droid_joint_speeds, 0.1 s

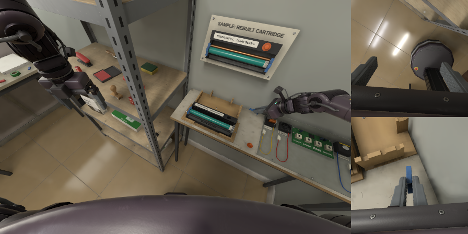R joints 98 74 -123 80 -31 21 -121, 581 -446 903, 49 33 -80, 68 -72 12, 10. L joints -21 131 30 114 -75 35 137, 426 313 1113, 0 0 -100, 0 -100 0, 110. Torso joints 748. Base. Camera 130 -1 1450, 59 1 -80, 1 -100 0

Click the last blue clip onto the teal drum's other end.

[0.27, 0.69, 0.19, 1.11, -0.36, -0.81, 0.33, 1.00, -0.01, 0.00, 0.00, -0.01, 0.00, 0.00, 0.00, 0.00, 0.000, 0.000, 0.000, 0.00]
